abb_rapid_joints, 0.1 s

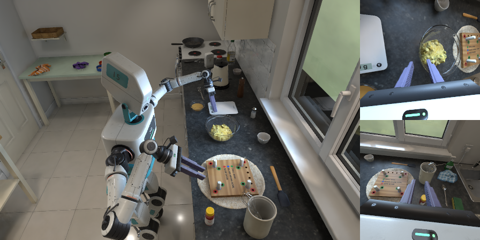R joints 94 72 -47 140 -102 93 59, 437 -259 1217, 82 8 -57, 9 -100 0, 31. L joints 58 79 -37 85 -79 92 21, 476 463 1046, 29 -35 -89, 19 -89 41, 44. Torso joints 374. Base. Camera 477 -928 2019, -14 78 -61, 99 15 -4
T_ROB_R: MoveAbsJ [94.0,72.1,-47.2,139.9,-102.0,92.5,58.8], vmax, fine, tool0;
T_ROB_R: g_MoveTo 31.4;
T_ROB_L: MoveAbsJ [58.4,78.7,-37.4,84.9,-78.5,92.1,20.5], vmax, fine, tool0;
T_ROB_L: g_MoveTo 43.9;
Set_torso [373.7];
Set_base [0.0,0.0,0.0];

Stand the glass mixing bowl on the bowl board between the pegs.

T_ROB_R: MoveAbsJ [94.0,71.9,-47.3,139.8,-102.0,92.6,58.8], vmax, fine, tool0;
T_ROB_R: g_MoveTo 31.9;
T_ROB_L: MoveAbsJ [58.3,78.4,-37.5,84.6,-78.8,91.9,20.4], vmax, fine, tool0;
Set_base [-0.3,0.0,0.0];
